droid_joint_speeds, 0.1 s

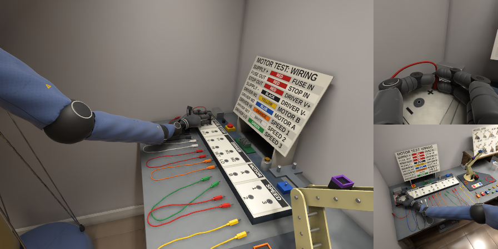R joints 38 10 -73 48 30 7 141, 1042 72 62, 90 44 -2, 44 -90 0, 3, tips 0 -13 158, 15 10 159, -15 15 159. Torso joints 933. Base. Camera 543 -840 538, 34 81 -47, 92 -39 0

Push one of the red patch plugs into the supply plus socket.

[0.02, 0.17, -0.13, 0.33, 0.06, -0.22, 0.02, 0.87, 0.000, -0.014, -0.005, 0.000, 0.024, -0.006, 0.000, 0.000, 0.000, -0.012, 0.000, 0.000, 0.00]
